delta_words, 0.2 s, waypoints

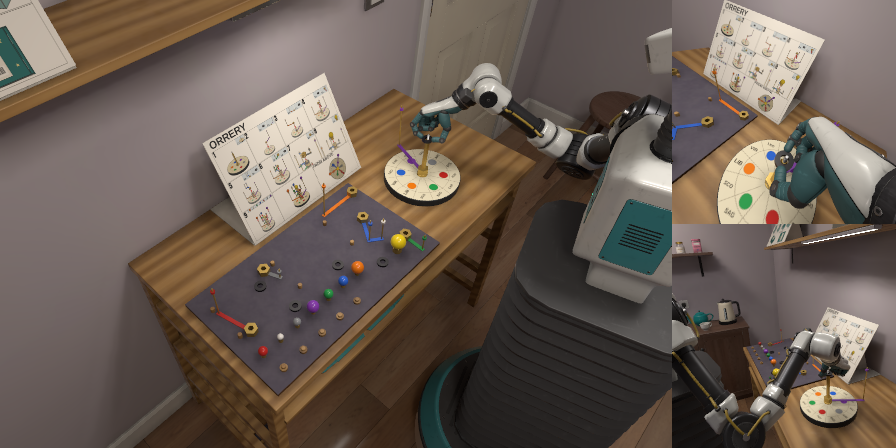R 253 956 1162, -17 93 -33, -88 0 47, 13, tips 18 27 106, 17 65 108, 6 44 66, -10 42 59, -22 40 53. Base. Camera 1902, 0 75 67, 100 0 0

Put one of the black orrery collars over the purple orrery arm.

R right 1 down 19 tipaway 0 close 13t500502498i501495498m500500500r500500500l500500500
